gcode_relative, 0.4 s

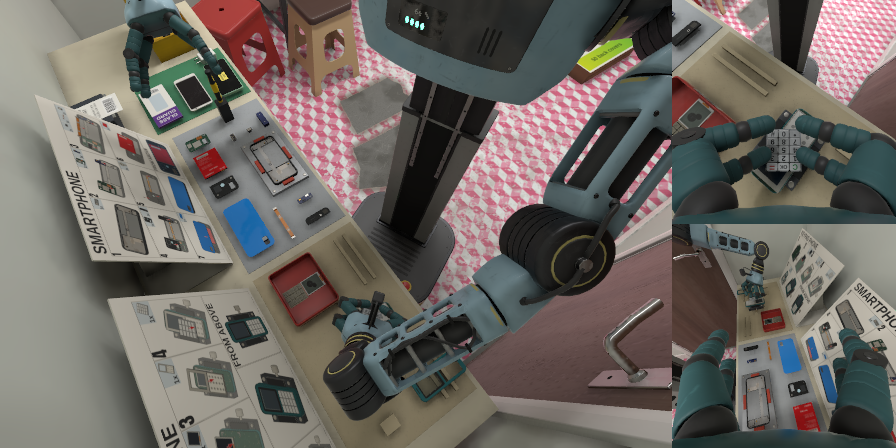R 303 -394 336, 49 70 -52, 80 -59 -6, 112, tips 19 -66 131, 19 66 131, -19 66 131, -19 -66 131. L 415 81 64, -60 -15 -79, -23 97 -1, 16, tips 19 17 108, 19 -15 107, -19 -20 109, -19 20 109. Base. Camera 555 103 736, -35 -25 -90, -54 84 -3

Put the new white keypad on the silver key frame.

T2 G91 G1 X-10.7 Y12.8 Z0.1 A0.3 B0.1 C-15.8 S15.8
